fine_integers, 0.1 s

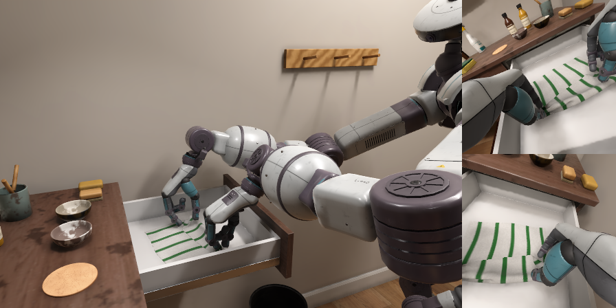R 851 286 764, -33 3 -94, 82 50 -27, 18, tips 21 31 153, 23 85 155, 9 55 93. L 685 386 773, 9 -7 -99, -63 -78 0, 0, tips 21 -46 153, 24 -70 155, 8 -54 93. Camera 362 1091 1275, 37 -88 -31, -92 -38 -1
85075,28618,76414,-14261,-24440,2043,1839,2105,3113,15311,2255,8529,15467,864,5455,9272,68538,38605,77340,29230,-10294,1706,0,2109,-4604,15327,2429,-7032,15495,840,-5416,9321

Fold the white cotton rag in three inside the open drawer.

85167,28345,76170,-14645,-25803,-174,1865,2119,3138,15314,2244,8552,15465,860,5518,9265,68539,38579,76029,29237,-10283,1708,14,2090,-4612,15327,2392,-7051,15497,842,-5418,9335
